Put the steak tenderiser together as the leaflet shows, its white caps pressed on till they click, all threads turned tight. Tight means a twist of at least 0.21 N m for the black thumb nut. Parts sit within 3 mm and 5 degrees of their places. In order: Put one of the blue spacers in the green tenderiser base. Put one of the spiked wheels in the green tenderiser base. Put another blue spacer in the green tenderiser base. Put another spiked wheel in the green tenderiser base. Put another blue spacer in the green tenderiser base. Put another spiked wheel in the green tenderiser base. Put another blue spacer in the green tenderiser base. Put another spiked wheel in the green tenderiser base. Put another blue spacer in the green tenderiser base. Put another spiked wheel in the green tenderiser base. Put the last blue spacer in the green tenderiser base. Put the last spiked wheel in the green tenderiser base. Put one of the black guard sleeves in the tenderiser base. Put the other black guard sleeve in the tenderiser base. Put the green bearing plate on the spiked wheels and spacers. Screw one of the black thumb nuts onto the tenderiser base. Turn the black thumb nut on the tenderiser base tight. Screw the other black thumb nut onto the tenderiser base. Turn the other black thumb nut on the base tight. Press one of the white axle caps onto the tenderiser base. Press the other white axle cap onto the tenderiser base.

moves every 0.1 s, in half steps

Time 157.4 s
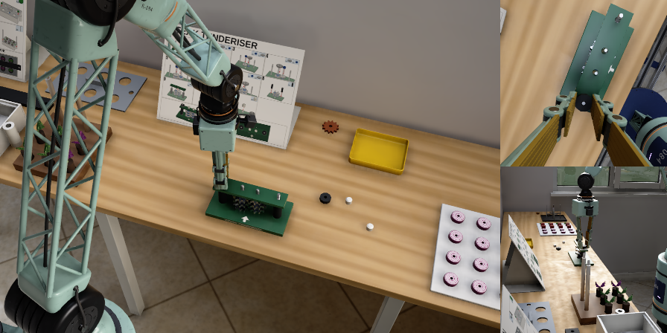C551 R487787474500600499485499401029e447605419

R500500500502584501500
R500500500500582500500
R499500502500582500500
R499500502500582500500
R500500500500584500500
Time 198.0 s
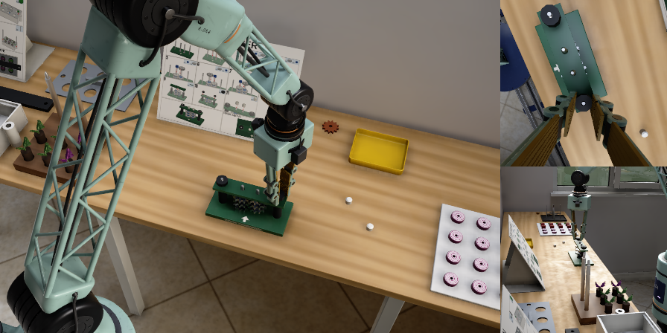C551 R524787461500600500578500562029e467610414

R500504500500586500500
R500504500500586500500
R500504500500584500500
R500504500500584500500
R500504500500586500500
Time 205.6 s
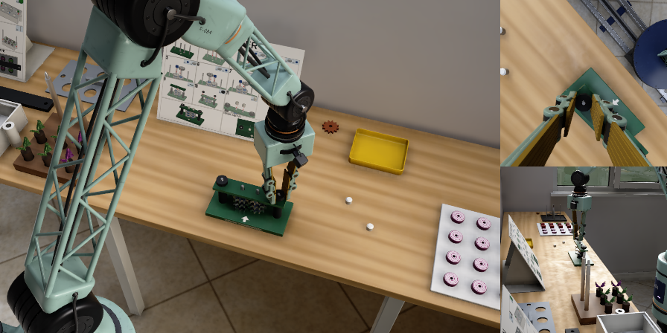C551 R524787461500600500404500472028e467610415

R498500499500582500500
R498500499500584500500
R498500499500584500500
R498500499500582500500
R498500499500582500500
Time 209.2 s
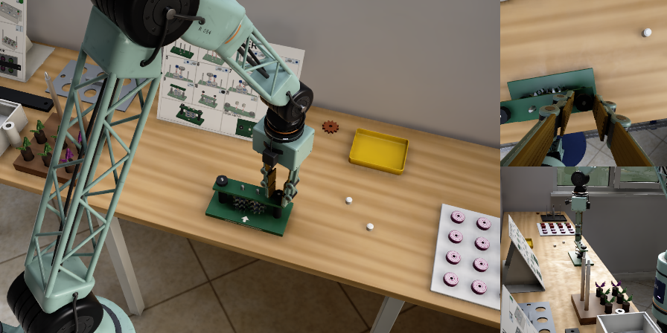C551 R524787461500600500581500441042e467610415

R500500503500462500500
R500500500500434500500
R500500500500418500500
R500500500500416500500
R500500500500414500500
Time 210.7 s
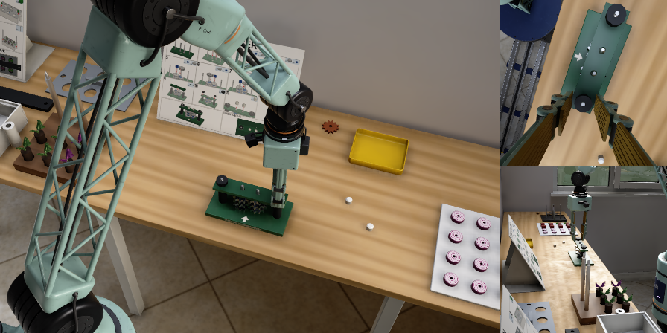C551 R524787461500600500512500599043e467610415

R500500500500418500500
R500500500500418500500
R500500500500418500500
R500500500500418500500
R500500500500416500500
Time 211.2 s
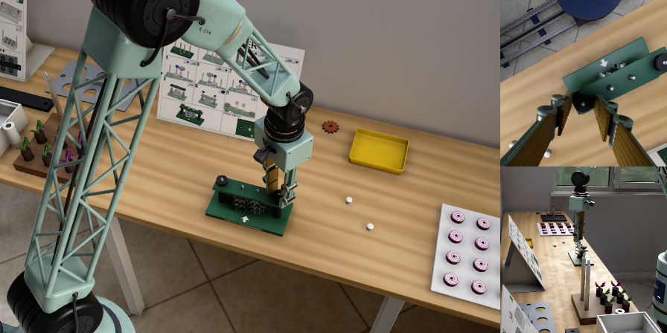C551 R524787461500600500441500581043e467610415

R500500500500416500500
R500500500500418500500
R500500500500418500500
R500500500500416500500
R500500500500416500500
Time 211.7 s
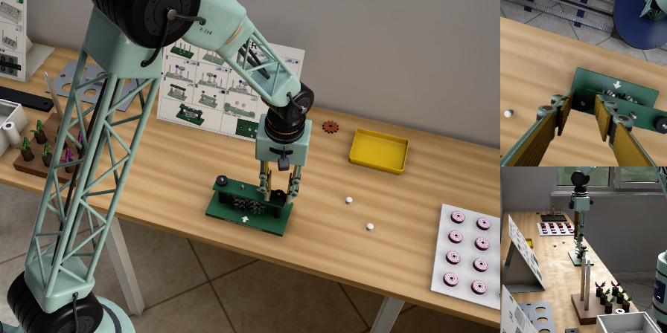C551 R524787461500600500401500510043e467610415

R500500500500418500500
R500500500500418500500
R500500500500418500500
R500500500501418498500
R500500500501418498500
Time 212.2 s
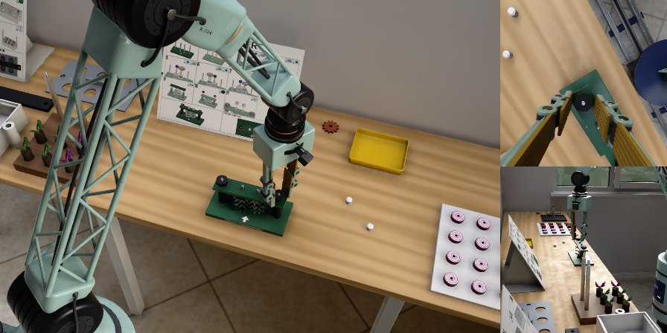C551 R524787461500600501420500440043e467610415

R500500500500418500500
R500500500500418500500
R500500500500418500500
R500498500500416500500
R500500500500414500500
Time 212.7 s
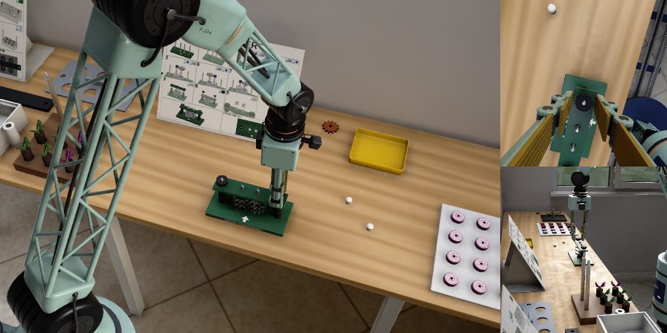C551 R524787461500600500476500403043e467610415

R500500500500418500500
R500500500500446500500
hold
hold
hold
R500500500500500500460
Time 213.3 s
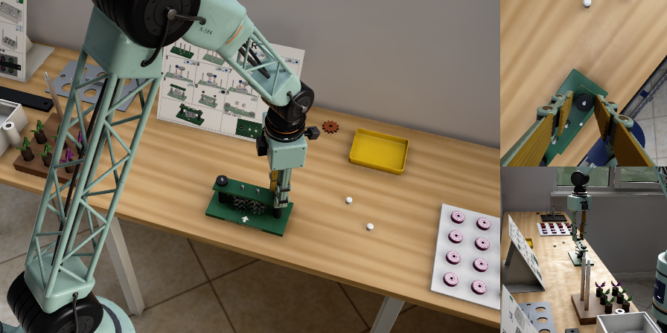C551 R524787461499600500515500401043e467611415

R500500500500500500460
R500500500500500500460
R500500500500500500468
hold
hold
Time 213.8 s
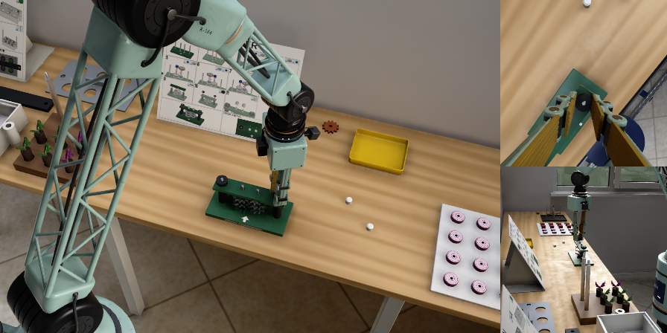C551 R524787461499600500516500401028e467611415

R500500500500516500500
R500500500500548500500
R500500500500576500500
R500500500500584500500
R500500500500584500500
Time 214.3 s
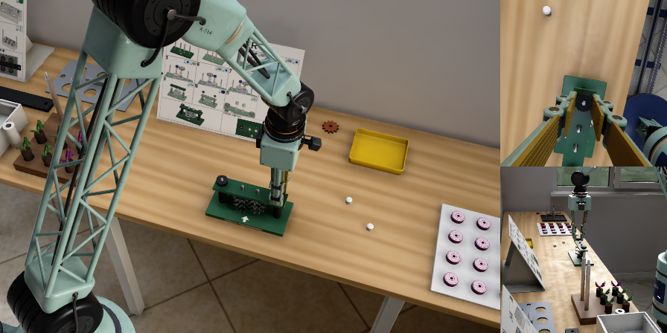C551 R524787461500600500463500407028e467610415

R500500500500584500500
R500500500500582500500
R500500500500582500500
R500500500500582500500
R500500500500584500500
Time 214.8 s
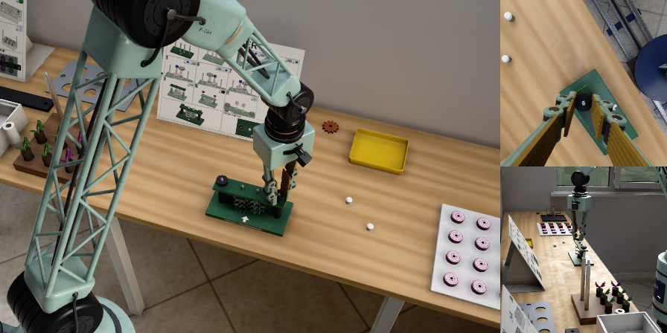C551 R524787461500600501409500458028e467610415

R500500500500584500500
R498500499500582500500
R498500499500582500500
R498500499500584500500
R498500499500582500500
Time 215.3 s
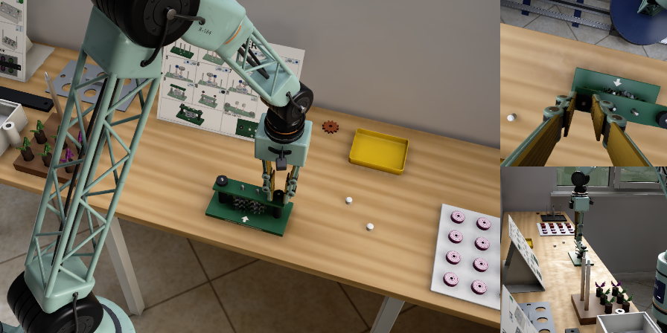C551 R524787461500600501405500531028e467610415

R498500499500582500500
R498500499500584500500
R498500499500584500500
R497500500500582500500
R497500500500582500500
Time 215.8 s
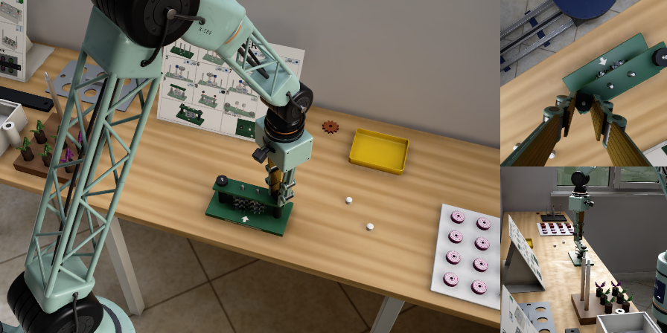C551 R525788461501600500452500588028e467610415

R497500500500582500500
R497500500500584500500
R497500500500584500500
R497500500500582500500
R497500500500582500500
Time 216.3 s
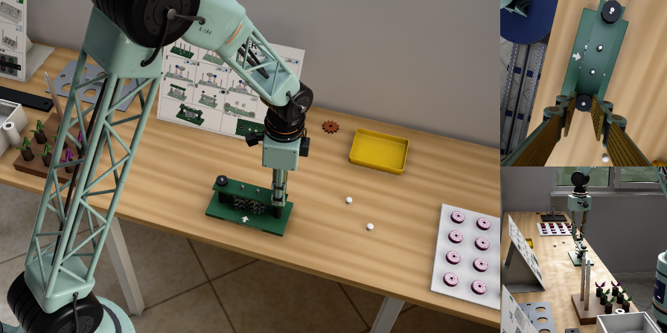C551 R525788461501600500525500597028e467610415

R497500500500582500500
R497500500500582500500
R496500502502582501500
R496500502502584501500
R497500503500584500500
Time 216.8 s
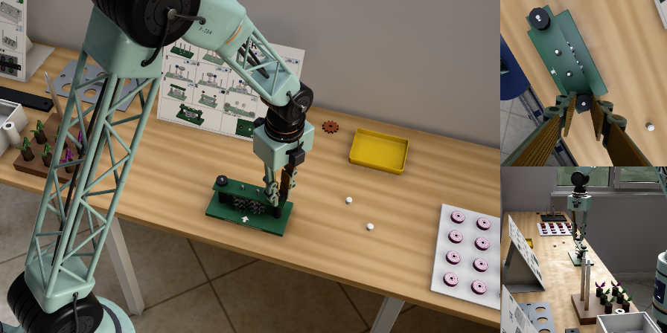C551 R524788461500600499585500553028e467611415

R497500503500584500500
R499500502502584501500
R499500502502584501500
R499500502502584501500
R497500503503586500500
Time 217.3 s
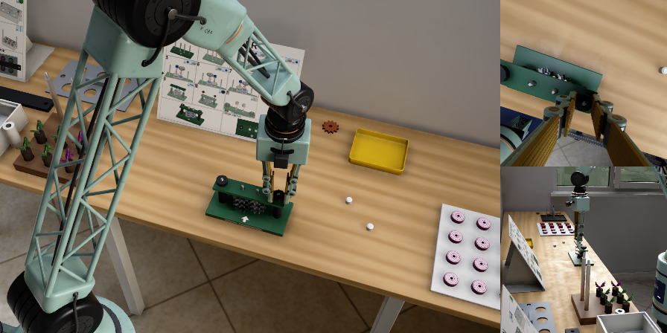C551 R524788461500600499598500479028e467611415

R497500503501586498500
R499500502500574500500
R499500502500542500500
hold
hold
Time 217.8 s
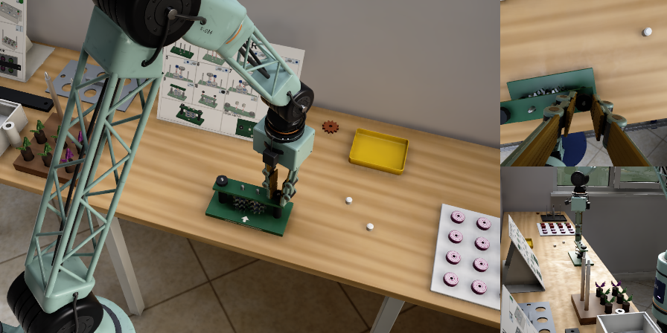C551 R524788461500600499580500440028e467611415

R500500500500500500500
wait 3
R500500500500498500514
R499500502
R499500502500492500500
R500500503500462500500
R502500501500432500500
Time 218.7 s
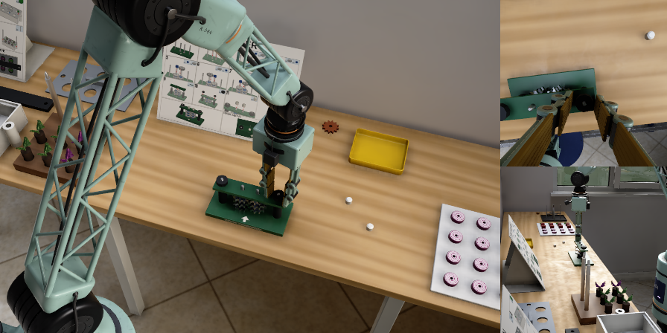C551 R524788461500600499586500450043e467611415

R500500500500418500500
R500500500500416500500
R500500500502414501500
R500500500502414501500
R501500498500416500500
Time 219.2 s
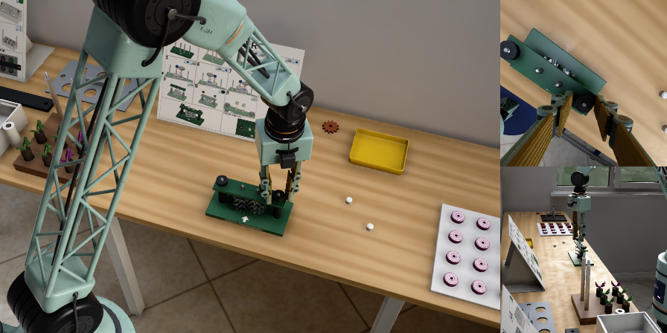C551 R524788461500600500597500524043e467611415

R500500500500418500500
R500500500500418500500
R500500500500418500500
R500500500500418500500
R500500500500418500500
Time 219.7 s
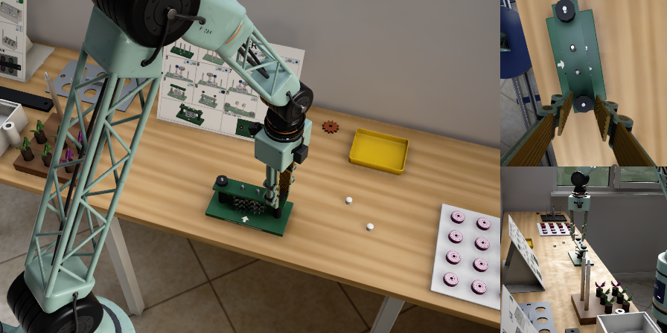C551 R524788461500600500555500584043e467611415

R500500500500418500500
R500500500500416500500
R500500500500416500500
R500500500500418500500
R500500500500418500500
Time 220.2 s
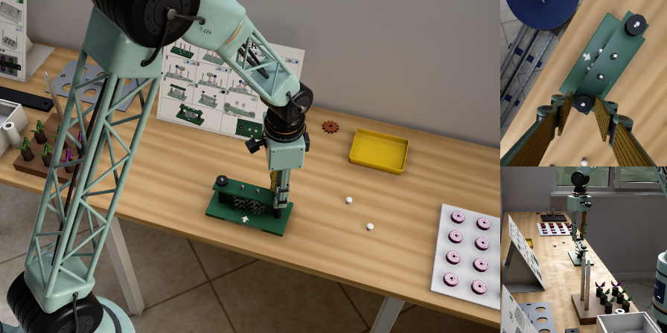C551 R524788461500600500482500598043e467611415

R500500500500418500500
R500500500500418500500
R500500500500418500500
R500500500500416500500
R500500500500418500500
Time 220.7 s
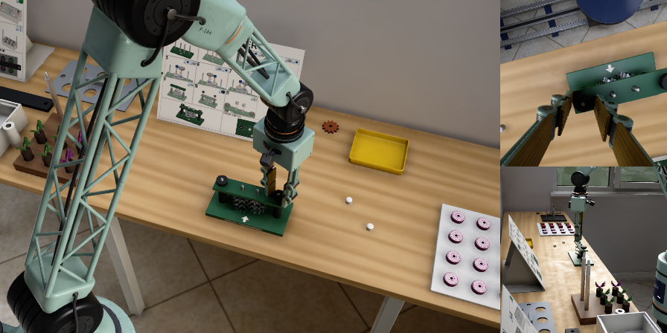C551 R524788461500600500420500559043e467611415

R500500500500418500500
R500500500500418500500
R500500500500416500500
R500500500500418500500
R500500500500418500500
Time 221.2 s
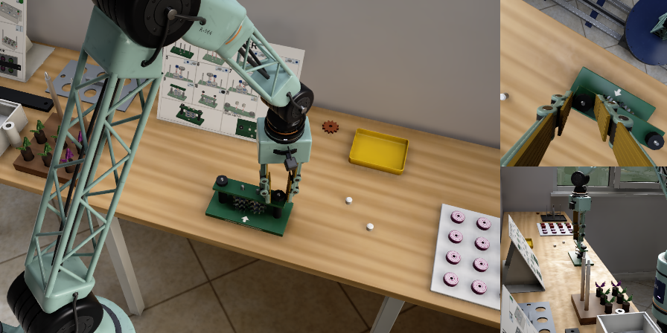C551 R524788461500600500401500488043e467611415

R500500500500418500500
R500500500500418500500
R500500500500418500500
R500500500500418500500
R500500500500418500500
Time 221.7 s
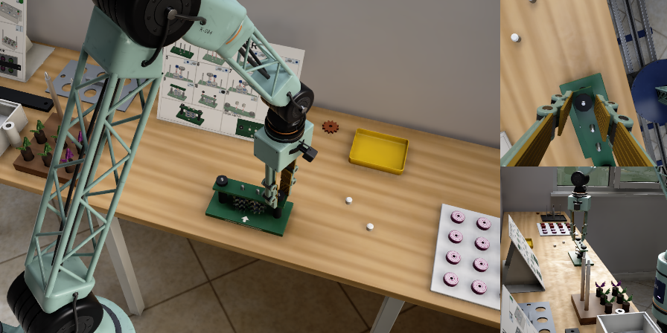C551 R524788461500600500435500424043e467611415

R500500500500416500500
R500500500500416500500
R500500500500416500500
R500500500500418500500
R500500500500446500500
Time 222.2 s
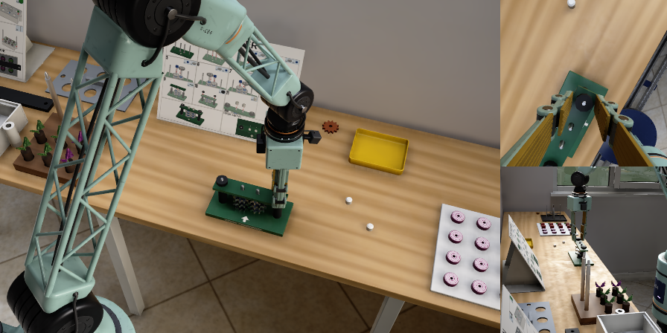C551 R524788461500600500506500400043e467611415

R500500500500478500500
hold
hold
R500500500500502500460
R500500500500500500460
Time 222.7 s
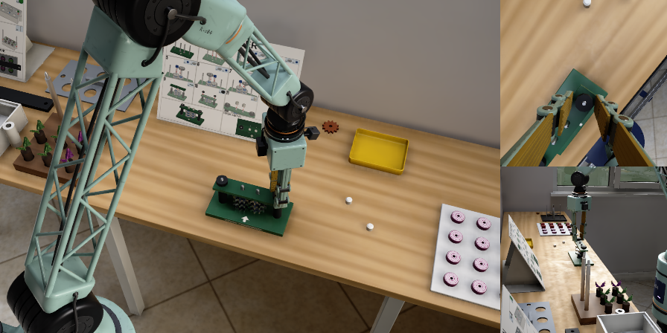C551 R524788461500600500516500401043e467611415

R500500500500500500460
R500500500500500500465
hold
hold
R500500500500504500500
R500500500500532500500
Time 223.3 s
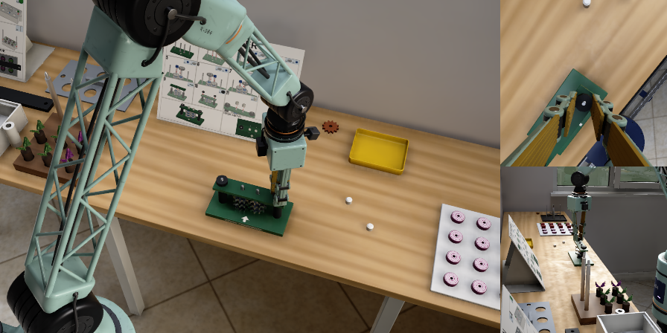C551 R524788461500600500515500401028e467611415

R500500500500564500500
R500500500500582500500
R500500500500584500500
R500500500500584500500
R500500500500584500500
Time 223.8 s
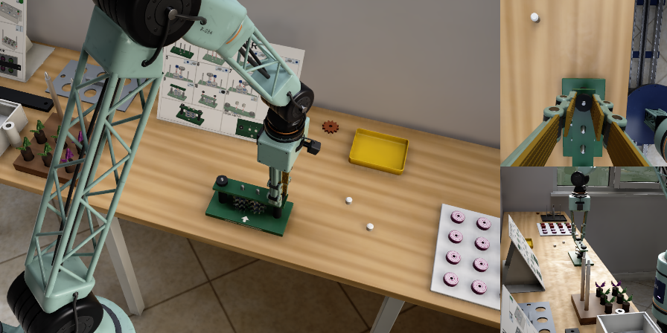C551 R524788461500600500449500414028e467611415

R500500500500582500500
R500500500500582500500
R500500500500582500500
R500500500500582500500
R498500499500584500500
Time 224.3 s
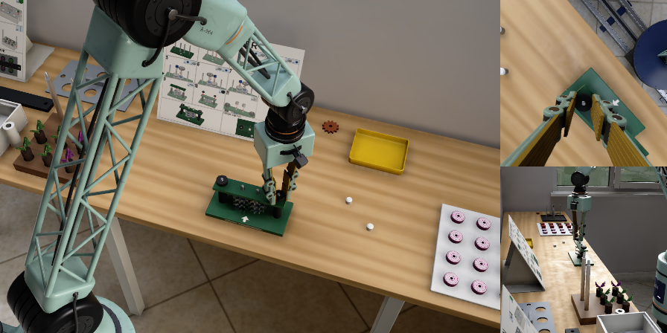C551 R524788461500600500404500472028e468611415

R498500499500582500500
R498500499500582500500
R498500499500582500500
R498500499500584500500
R498500499500584500500
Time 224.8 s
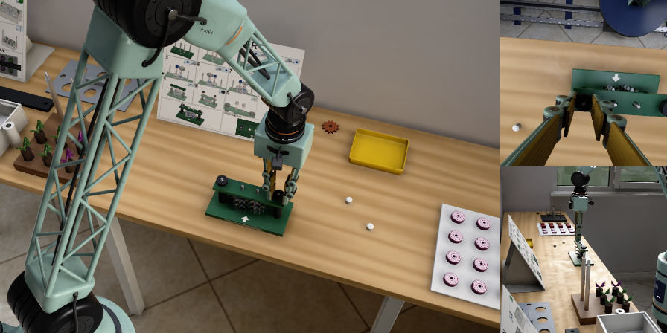C551 R524788461500600500411500545028e468611415

R498500499500582500500
R497500500500582500500
R497500500500584500500
R497500500500582500500
R497500500500582500500
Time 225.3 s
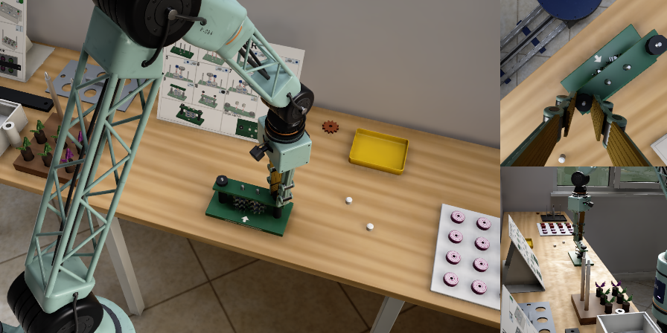C551 R525788461500600501459500591028e467611415

R497500500500582500500
R497500500500584500500
R497500500499584502500
R496500502499582502500
R496500502499582502500
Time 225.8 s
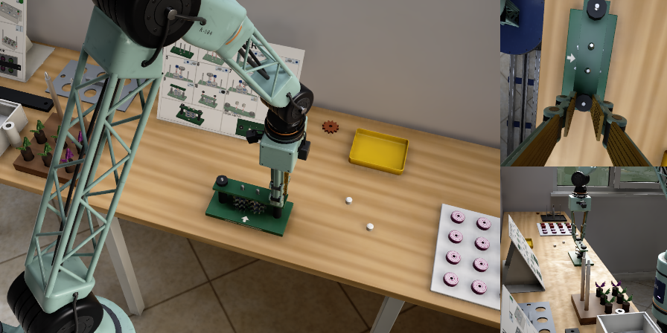C551 R525788461500600500533500594028e467611415

R496500502499582502500
R496500502499584502500
R497500503499584502500
R497500503499582502500
R497500503500582500500
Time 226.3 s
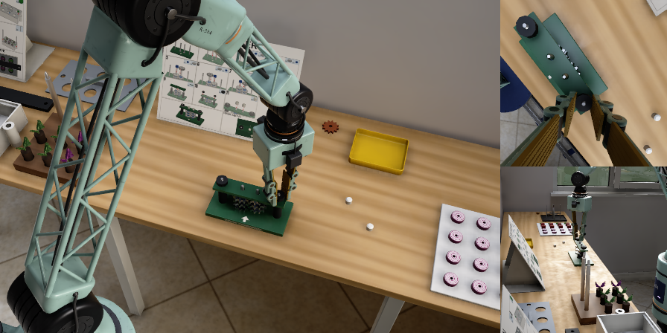C551 R524788461501600499592500540028e467611415

R497500503502584501500
R497500503502586501500
R497500503502586501500
R497500503500586500500
R499500502501584498500
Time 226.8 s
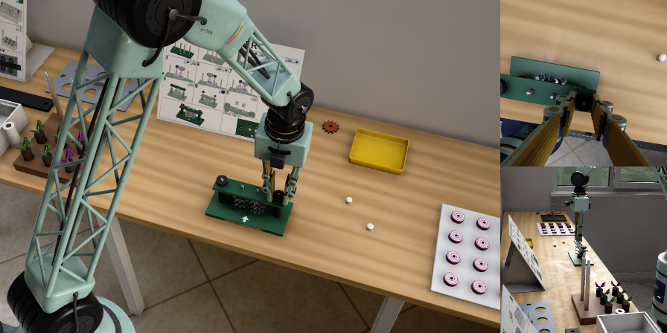C551 R524788461500600499593500464028e468611415

R499500502501558498500
R500500503500524500500
hold
R500500503500500500500
R500500500
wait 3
R500500500500500500514
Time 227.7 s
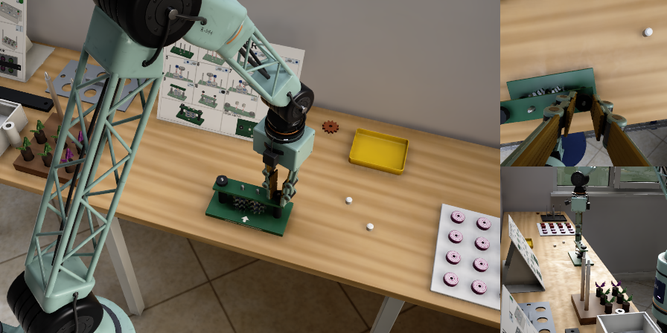C551 R524788461500600500581500441028e468611415

R499500502
R500500503500492500500
R500502503500464500500
R500502500500434500500
R498502499500418500500
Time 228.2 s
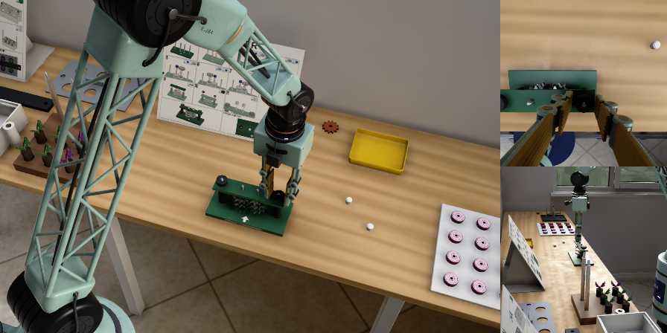C551 R524788461500600500592500462043e468611415

R498502499500414500500
R500502500500412500500
R501502498500414500500
R500502500500416500500
R499502502500418500500
